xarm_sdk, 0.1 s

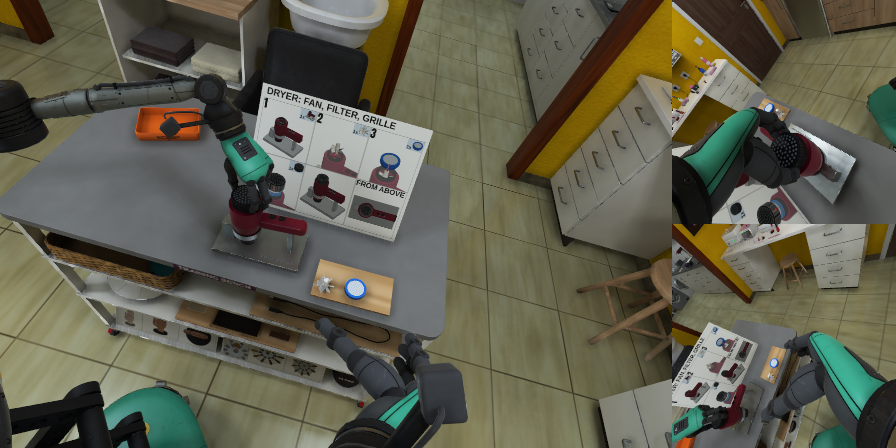R 483 -146 379, 25 83 -50, 78 -48 -39, 96, tips 15 -12 123, 21 106 124, 4 106 125, -13 107 122, -28 104 102. L 513 265 169, -1 1 -100, -27 96 1, 51, tips 14 -11 125, 24 -77 125, 5 -78 125, -10 -41 58, -21 -40 53. Base. Camera 322 -208 760, 44 44 -79, 83 -53 16
right.set_servo_cartesian([483.3, -146.0, 379.5, -142.1, -50.3, 27.6])
right.set_gripper_position(850)
right.move_thumb(14.9, -12.0, 123.1)
right.move_index(21.1, 105.6, 124.2)
right.move_middle(4.0, 106.3, 125.3)
right.move_ring(-12.5, 106.7, 121.6)
right.move_little(-28.1, 104.4, 102.2)
left.set_servo_cartesian([513.3, 264.9, 169.0, 179.4, -0.2, -164.3])
left.set_gripper_position(452)
left.move_thumb(14.0, -11.5, 124.5)
left.move_index(24.1, -77.3, 125.3)
left.move_middle(5.4, -77.7, 125.3)
left.move_ring(-9.5, -40.5, 58.2)
left.move_little(-21.2, -39.8, 53.4)
base.move(0.0, 0.0, 0.0)

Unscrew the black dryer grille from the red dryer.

right.set_servo_cartesian([483.0, -146.3, 379.5, -142.1, -50.4, 27.6])
left.set_servo_cartesian([511.8, 264.7, 167.7, 179.6, -0.2, -136.9])
left.set_gripper_position(320)
left.move_thumb(19.0, -42.6, 118.3)
left.move_index(22.1, -62.4, 122.9)
left.move_middle(5.5, -62.6, 121.3)
left.move_ring(-9.6, -40.6, 57.9)
left.move_little(-21.2, -40.8, 51.9)
